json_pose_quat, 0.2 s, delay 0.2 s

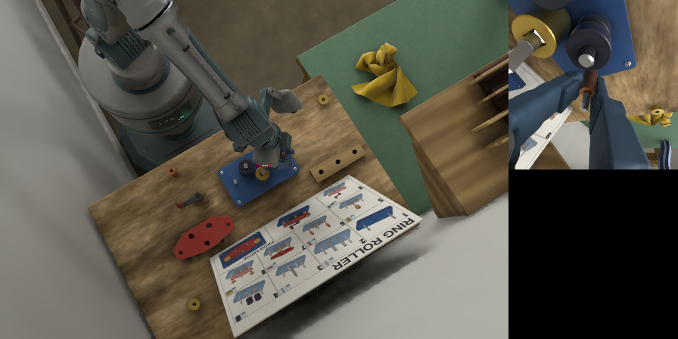R 492 206 62, 25 31 -92, -76 65 1, 16. Camera 633 26 1033, -15 9 -98, 52 85 0
{"arm": {"position": [0.492, 0.206, 0.062], "rotation": [0.183, -0.408, 0.890, 0.090], "gripper": 0.016}}

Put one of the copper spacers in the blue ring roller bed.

{"arm": {"position": [0.492, 0.206, 0.054], "rotation": [0.182, -0.407, 0.890, 0.091], "gripper": 0.007}}
